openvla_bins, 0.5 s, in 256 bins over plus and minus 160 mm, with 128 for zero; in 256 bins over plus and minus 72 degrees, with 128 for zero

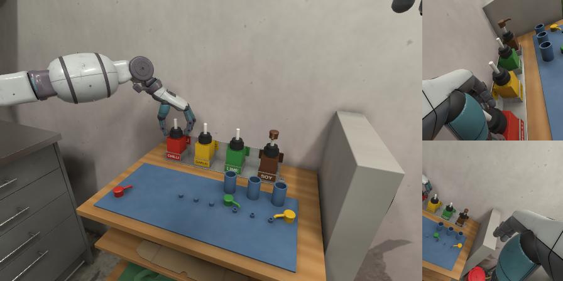R 175 -122 172, -2 90 44, 46 -38 80, 119, tips 21 -14 152, 30 130 154, 6 130 155. L -133 -37 869, -3 90 44, -99 5 -16, 56, tips 22 -20 153, 30 -96 155, 6 -96 155. Camera 472, 2 -90 -44

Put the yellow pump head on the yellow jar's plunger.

128 128 128 128 128 128 255 128 128 128 128 128 128 128 128 128 130 72 100 128 128 128 121 128 128 128 128 128 128 128 128 128
